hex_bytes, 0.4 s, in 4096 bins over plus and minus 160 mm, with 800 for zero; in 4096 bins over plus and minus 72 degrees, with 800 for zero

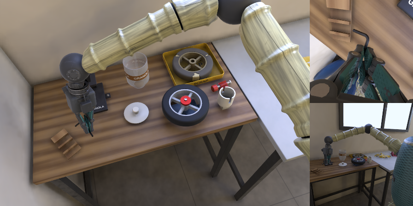R -283 722 409, -9 95 -30, 80 25 55, 5. Camera 1612, -5 82 56, 100 6 0

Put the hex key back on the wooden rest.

9E656C9D69548A46E8FFF
